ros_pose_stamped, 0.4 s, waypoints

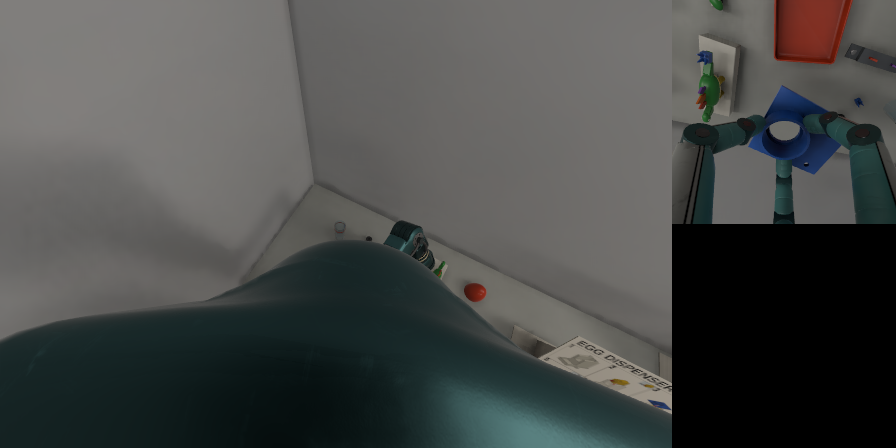R 352 -203 176, 22 -5 -97, 57 81 9, 45, tips 0 -30 152, 27 16 152, -27 16 151. Base. Camera 90 9 962, 42 6 -91, 15 -99 0
pose: {position: {x: 0.3522, y: -0.2032, z: 0.1756}, orientation: {x: 0.304, y: 0.946, z: 0.012, w: 0.113}}
gripper: {position: 0.0451}
thumb: {thumb_x: 0.0000, thumb_y: -0.0303, thumb_z: 0.1517}
index: {index_x: 0.0270, index_y: 0.0156, index_z: 0.1515}
middle: {middle_x: -0.0269, middle_y: 0.0156, middle_z: 0.1513}
base: {forward: 0.0000, left: 0.0000, turn_left: 0.000}

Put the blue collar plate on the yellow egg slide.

pose: {position: {x: 0.2434, y: -0.2863, z: 0.1909}, orientation: {x: 0.509, y: 0.858, z: -0.004, w: 0.062}}
gripper: {position: 0.0305}
thumb: {thumb_x: 0.0000, thumb_y: -0.0103, thumb_z: 0.1437}
index: {index_x: -0.0009, index_y: -0.0003, index_z: 0.1375}
middle: {middle_x: -0.0009, middle_y: 0.0016, middle_z: 0.1383}
base: {forward: 0.0001, left: 0.0000, turn_left: 0.000}
